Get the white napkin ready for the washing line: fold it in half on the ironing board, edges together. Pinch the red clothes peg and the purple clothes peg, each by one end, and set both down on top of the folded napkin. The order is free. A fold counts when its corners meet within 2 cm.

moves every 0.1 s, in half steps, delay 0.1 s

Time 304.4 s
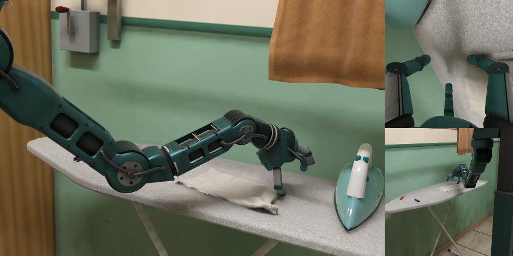C514 R569599521536579550411545493083t500450652i542524652m457525652e474578467

R533502493496502494500
R533502493498502495500
R533502493498502495500
R533502493496502494500i502501501
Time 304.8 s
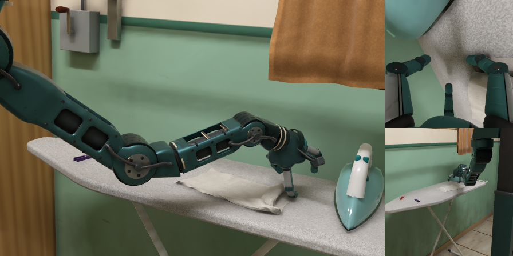C514 R576599520539579548412547493082t500450652i542524652m457525652e478573467

R531502492496502494500i503501501
R526498493497502497500
R517490494497502497500
R498472495i503502500
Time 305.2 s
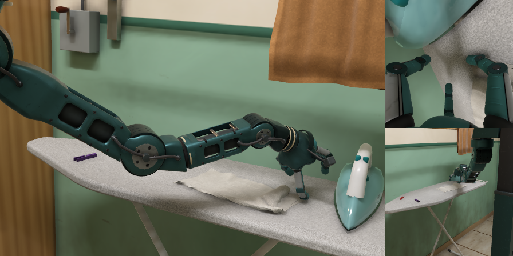C514 R582599518542579545414550492083t500450652i543525653m457525652e481569468

R481454495i501500500
R474454495i499500499
R478464496
R488480498
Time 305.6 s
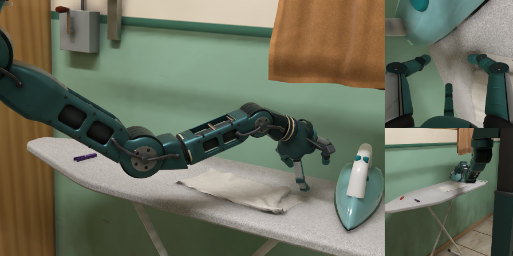C514 R578590517543579544414551492084t500450652i544525652m457525652e479572467

hold
hold
hold
R495512509
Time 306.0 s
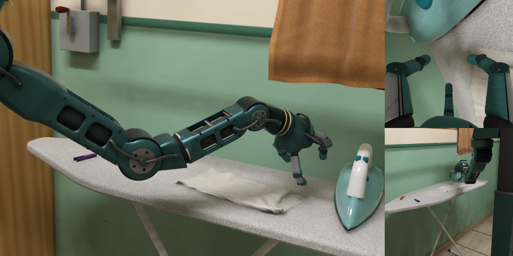C514 R578589517543579544414551492084t500450652i543525652m457525652e479572467

R488526515
R488538515
R491536512
R496532505
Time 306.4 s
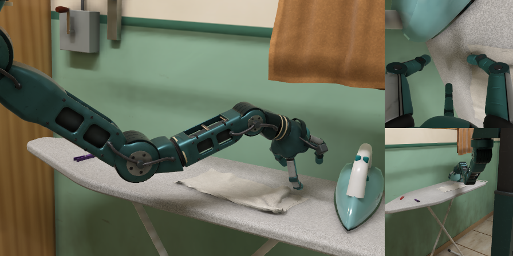C514 R576595519543579544414551492084t500450652i543525652m457525652e477575468

R502524501
R512514496
R519504494
R524502494
